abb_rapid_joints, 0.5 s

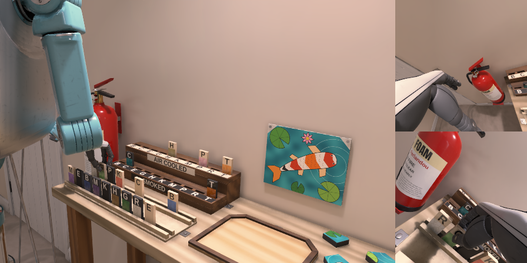R joints -5 11 -35 96 -43 -72 81, 369 -193 59, 17 -12 -98, 80 -56 21, 6, tips 15 35 125, 21 56 126, 4 57 126. L joints 120 9 -107 111 76 -76 105, 409 -20 442, 0 0 -100, -100 0 0, 96, tips 15 12 123, 21 -106 124, 4 -106 125. Torso joints 540. Base. Camera -699 -619 489, 96 8 -26, 9 -100 3
T_ROB_R: MoveAbsJ [-4.9,11.0,-34.9,95.7,-42.6,-71.6,80.9], vmax, fine, tool0;
T_ROB_R: g_MoveTo 6.3;
T_ROB_R: Set_thumb [14.7,35.2,124.8];
T_ROB_R: Set_index [21.2,56.4,126.3];
T_ROB_R: Set_middle [4.4,56.7,126.1];
T_ROB_L: MoveAbsJ [120.0,9.2,-107.2,111.1,75.7,-75.8,104.9], vmax, fine, tool0;
T_ROB_L: g_MoveTo 96.0;
T_ROB_L: Set_thumb [15.2,12.0,123.1];
T_ROB_L: Set_index [21.2,-105.7,124.2];
T_ROB_L: Set_middle [4.1,-106.2,125.3];
Set_torso [539.8];
Set_base [0.0,0.0,0.0];

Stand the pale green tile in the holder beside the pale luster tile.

T_ROB_R: MoveAbsJ [-4.9,12.2,-35.4,100.4,-41.0,-75.0,78.6], vmax, fine, tool0;
T_ROB_R: g_MoveTo 0.0;
T_ROB_R: Set_thumb [16.8,54.4,117.6];
T_ROB_R: Set_index [20.2,47.1,121.2];
T_ROB_R: Set_middle [4.4,51.5,122.9];
T_ROB_L: MoveAbsJ [120.1,9.2,-107.1,111.1,75.8,-75.9,104.8], vmax, fine, tool0;
Set_torso [538.9];
